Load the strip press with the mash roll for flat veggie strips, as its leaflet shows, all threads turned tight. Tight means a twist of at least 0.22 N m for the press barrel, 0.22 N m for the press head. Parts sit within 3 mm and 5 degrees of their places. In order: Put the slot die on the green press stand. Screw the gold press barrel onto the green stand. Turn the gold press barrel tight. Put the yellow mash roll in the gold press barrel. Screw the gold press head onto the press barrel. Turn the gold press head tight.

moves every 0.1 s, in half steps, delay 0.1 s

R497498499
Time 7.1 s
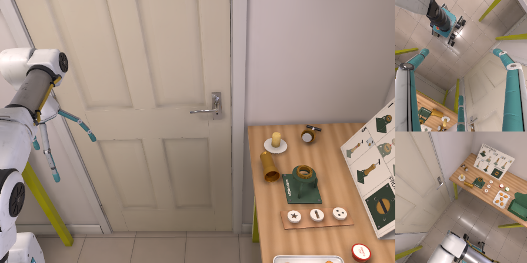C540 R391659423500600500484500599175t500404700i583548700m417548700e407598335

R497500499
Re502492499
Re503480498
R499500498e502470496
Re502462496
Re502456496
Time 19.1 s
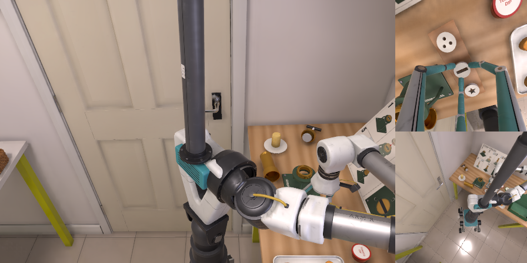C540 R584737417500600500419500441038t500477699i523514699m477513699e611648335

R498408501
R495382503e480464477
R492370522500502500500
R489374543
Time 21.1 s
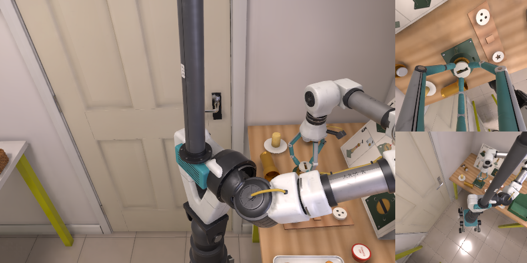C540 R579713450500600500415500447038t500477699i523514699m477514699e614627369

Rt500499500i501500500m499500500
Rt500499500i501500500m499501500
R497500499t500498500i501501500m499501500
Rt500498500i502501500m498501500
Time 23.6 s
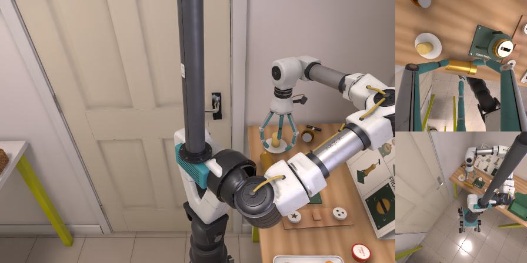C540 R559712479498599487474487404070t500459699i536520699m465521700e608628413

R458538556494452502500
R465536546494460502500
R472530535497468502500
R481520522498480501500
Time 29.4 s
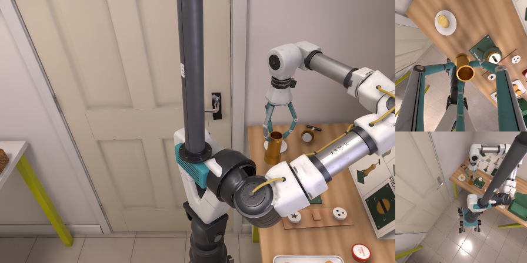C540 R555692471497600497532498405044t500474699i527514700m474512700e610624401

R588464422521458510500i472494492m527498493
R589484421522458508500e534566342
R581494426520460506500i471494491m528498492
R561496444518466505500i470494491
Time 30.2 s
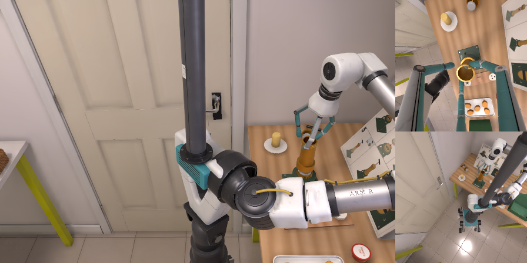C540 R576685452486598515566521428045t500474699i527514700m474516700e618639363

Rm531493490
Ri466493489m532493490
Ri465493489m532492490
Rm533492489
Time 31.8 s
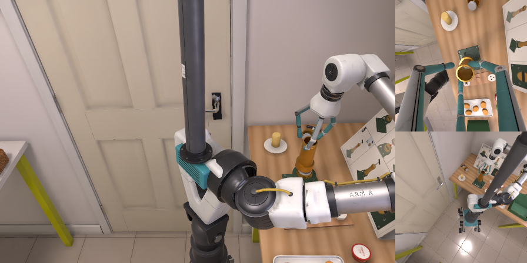C540 R577685452486598515567521429044t500474699i526513700m473514700e618640362

R496502498i458493486m541491486
hold
Ri458493485
R496496500i457492485m542491485
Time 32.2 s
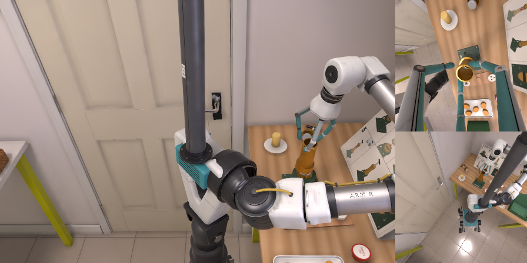C540 R577687452485598515567521428044t500474699i526513700m473514700e618641362

Rm543491485
Ri457493485
hold
Ri456493485
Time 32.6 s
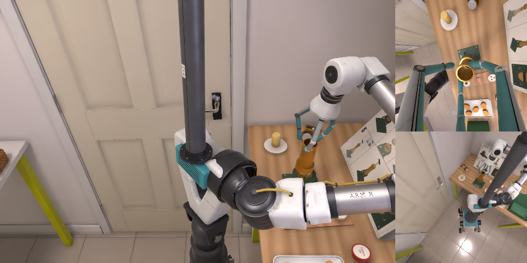C540 R577687452485598515567521429044t500474699i526513700m474514700e618641362

hold
R497498499m544491485
R499500498i456493485
R501502497i456494485
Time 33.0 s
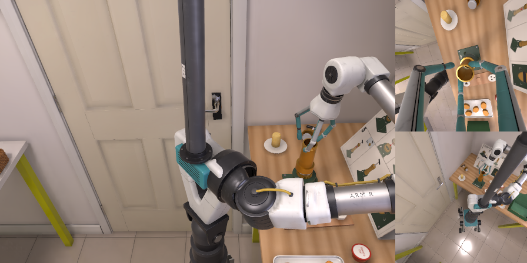C540 R577687452485598515567521429044t500474699i526514700m473514700e618641362

R501502497m544492485
R501502497
R500502500
R500504500
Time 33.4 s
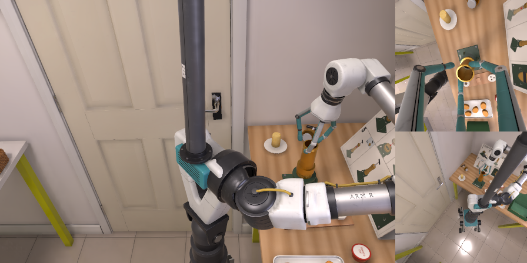C540 R577688451485598515567521428044t500474699i526514700m473514700e618642361

R497506499
R497506499m544492485
R496506500
R496504500i455494485m544493485
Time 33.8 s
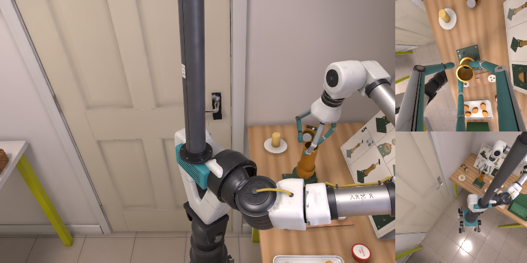C540 R578690451485598515567521429044t500474699i526514700m473514700e618642361

R494504502m545493485
R492504503
R492502503
R496502500i455495484
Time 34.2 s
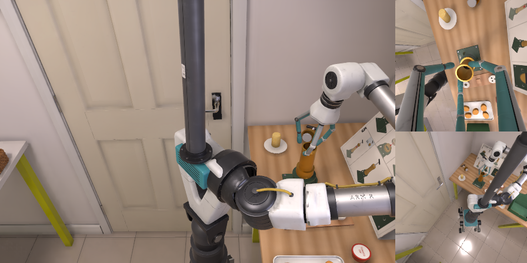C540 R577691452485598515567521429044t500474699i525514700m473513700e618643361

hold
Rm545494484
Ri455496485m545495485
hold
Rm546495484
R496500500499500498500t500496501i459498486m542497486
R494502502494500494500t500490500i464501487m537501487
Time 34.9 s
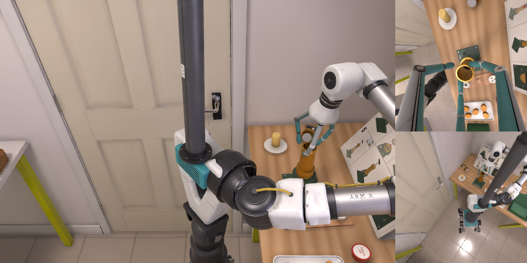C540 R577691452486598515567521429044t500474699i525514700m473514700e618643361

R493502504488500489500t500490500i466503488m535502488
R492502505483500485500i467504489m534503489
R493502504482500483500i468504490m532503490
R499504498481500481500i469503490m532502490
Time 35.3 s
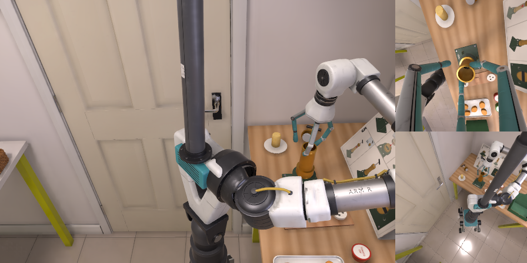C540 R576692452491599509568513428053t500463699i526517699m474517699e618641366

R504506495482500483500i470503491m530502491
R511508488i471503492
R515508483493490493500i472504493m528503492e497494492
R517508482497450495500i474504494m528504493
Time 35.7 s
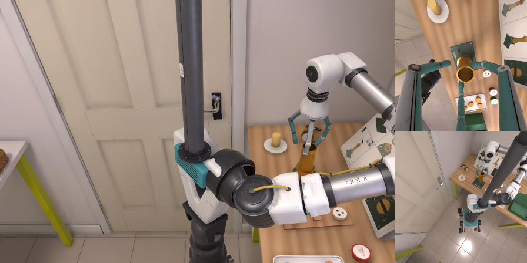C540 R577692452498600501568502427053t500463699i526516698m473515698e618637373

R514506484498416497500t500503500i488501499m514503499
R507504493500422500500t500505500i503496501m500499501
R497500502500450500500t500505500i515493503m486493503
R492498505t500505500i513497502m487498502
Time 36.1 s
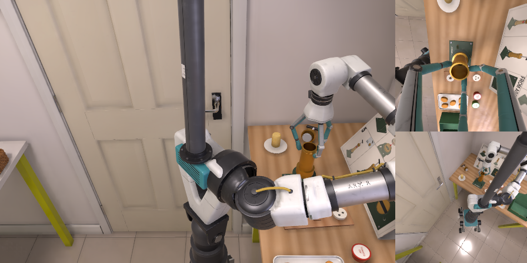C540 R580694449499600500588500452044t500466699i516520697m484519697e619638371

Rt500506498i494493499m506493499
Rt500515496i478486494m523486494
Rt500523493i466480488m534480488
Rt500524492i468481487m535479486
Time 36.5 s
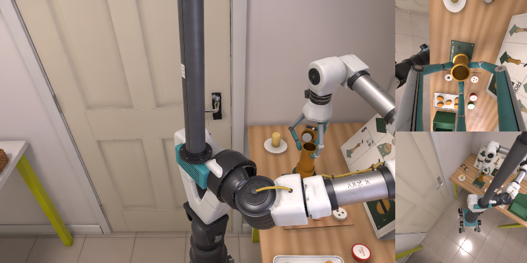C540 R579694450500600500592500461041t500472698i522513698m477514699e619639373

R496496500500510500500m533480486
R496498500500548500500i469483488
R496498500500592500500t500523493m533479486e494482483
R496498500500624500500i468483487
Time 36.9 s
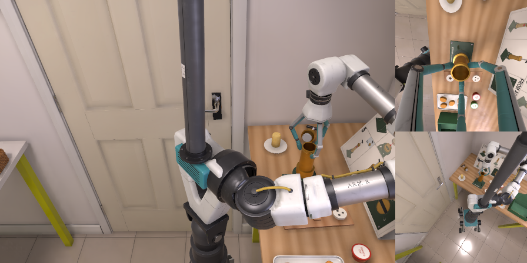C540 R579694450500600500586500449040t500473698i522512698m478514699e619639373

R497498502500640500500
R497498502500644500500e490472480
R497498502500646500500m532477486
R497498502500648500500
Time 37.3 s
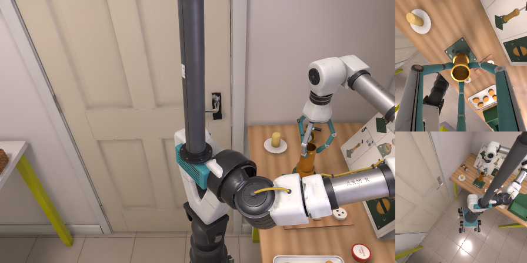C540 R579694449500600500539500408040t500473698i522512698m477515699e617634371

R497498502500648500500e487470480
R497498502500648500500
R497498502500648500500
R498498504500648500500
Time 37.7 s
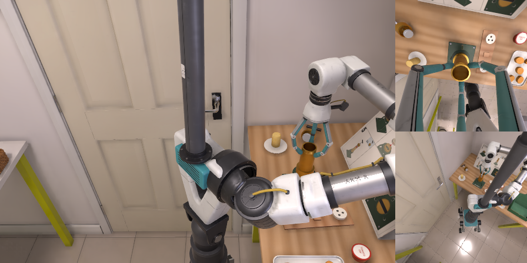C540 R579694449499600500460500408040t500473698i522513698m477514699e615629369

R499498503500648500500e484470482
R499498503499648498500
R499496503499648498500
R499498503499648498500e482466483
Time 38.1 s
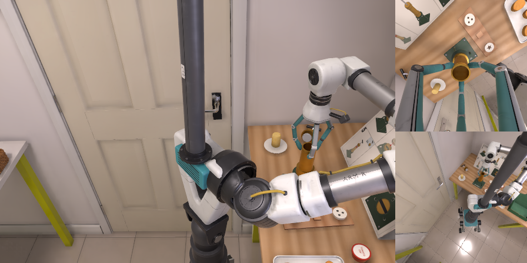C540 R579694449499600500403499475040t500473698i522513698m477514699e613624368

R499498503500648500500
R499498503500648500500t500522494i467483487m532476486
R501498502500638500500t500515496i476488492m523483491e479466485
R501498502499604498500t500505499i493497498m507495498
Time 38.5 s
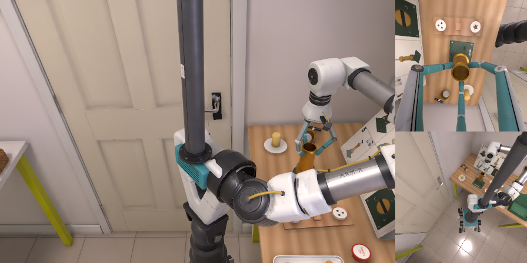C540 R579694449499600500410499543040t500473698i522512698m477514699e610618367

R501498502499566498500t500499500i501500500m500501500
Rt500499500i501500500m499501500
R500496500500514500500t500498500i500501500m498500500
Rt500498500i500501500m497500500
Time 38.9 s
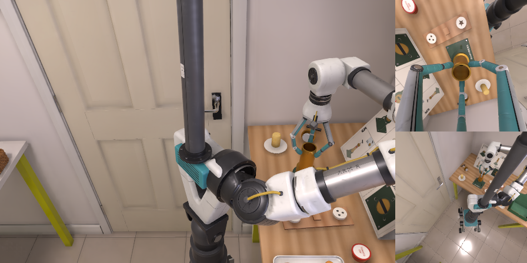C540 R579694450500600500439500579045t500471698i526513699m477516699e607614366

Rt500497500i501502500m496501500
Rt500499500i501502499
Ri500502499
R496498500500490500500i500501500
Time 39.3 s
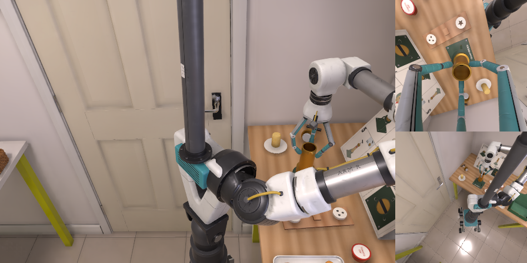C540 R579694450499600500441500580051t500469698i527515698m472517699e607614366

R496498500500450500500
R496500500502404499500t500498501i502501501m498501500
R497500502502370499500t500497501i503501501
R497500499500356500500t500497501m498501501e523542502
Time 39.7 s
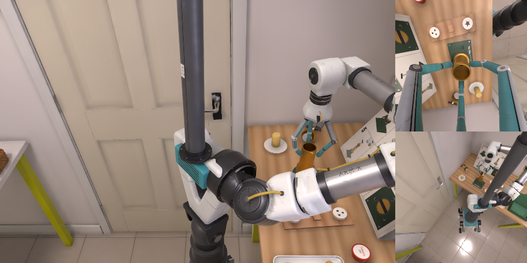C540 R579694450499600500419499559053t500468698i528517699m471517699e608616366

R497498502499350498500
R496498500499350498500i501501500
R496498500502348499500t500499500e518538503
R497498499502348499500
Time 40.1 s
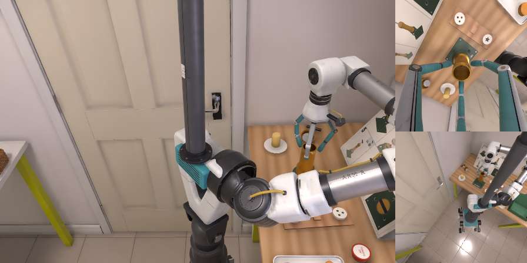C540 R579694450500600500402500482057t500466699i530517699m470518700e612622368

R497498499500348500500
R497498499500348500500e517538504
R497498502500348500500
R497498502502348499500
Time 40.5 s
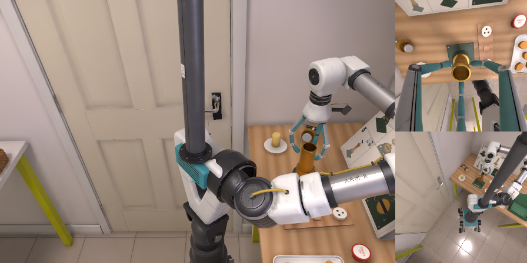C540 R579694450499600500447500415058t500465699i531518699m470518700e615628369

R496498500502348499500e514536503
R497498499502346499500
R497498499500346500500
R496498500500348500500e510532505
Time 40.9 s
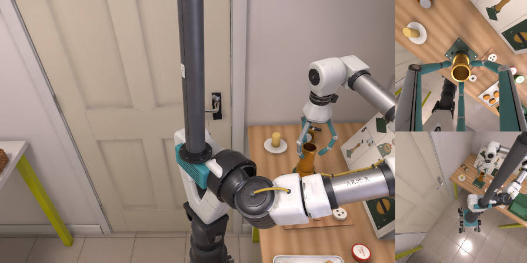C540 R579694450500600500527500404058t500465699i531518699m470518700e617633370

R497498502500348500500
R497498502502348499500
R497498499502348499500e509536506
R497498499500348500500
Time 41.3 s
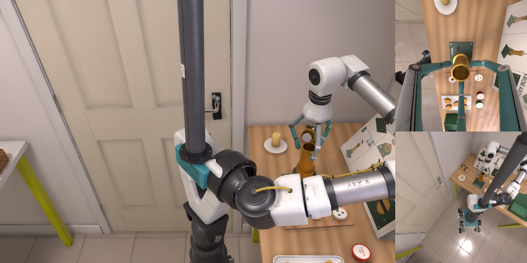C540 R579694450499600500584501447058t500465699i531518699m470518700e618638372

R497498499499348498500e509530503
R497498502499348498500e507520503
R496498500502346499500e501508494
R496498500500346500500t500503500i497498500m503498499e503508493
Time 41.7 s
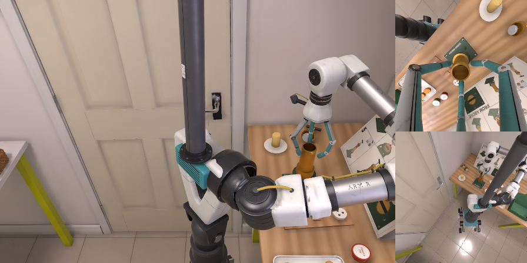C540 R579694450500600500596500526058t500465699i531518699m470518700e620643374

R496498500500346500500t500504500i496498500m504497499
R497498502500358500500t500504500i496498500m504497500
R497498502500398500500t500504500i496498500m503498500
Rt500504500i496497500m503498500
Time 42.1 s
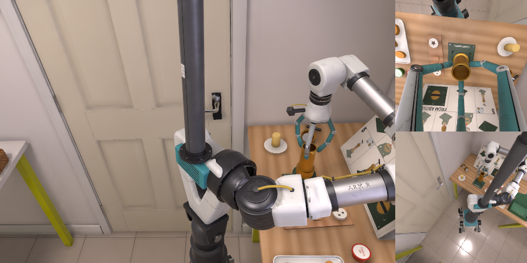C540 R579694450499600500546500589050t500469699i527516699m473516699e620645375

R497498499t500504500i496497500m504498500
Rt500499500i500499500m504498500
Rt500498500m499500500
Rt500511497i486492496m512493496
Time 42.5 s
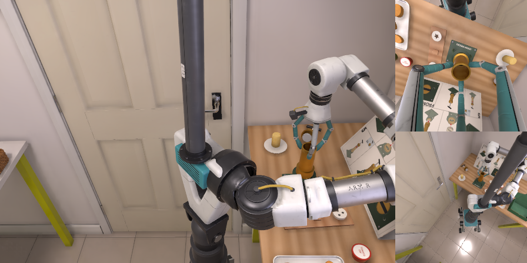C540 R579694450499600500522500597045t500470699i525515700m476514699e621646376

R497498499500510500500t500522494i473484491m525485491
R496498500500550500500t500529491i464479485m534480486e497488485
R496498500500594500500
R496498500499628498500
R496498500499642498500e494474480
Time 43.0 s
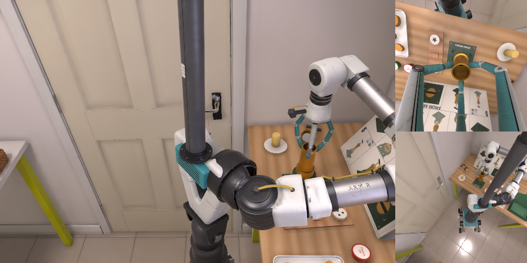C540 R579694450499600500542500591040t500473698i523514699m479513699e620645375

R497498502500648500500
R497498502500650500500e490468478
R497498502500652500500
R497498502500652500500
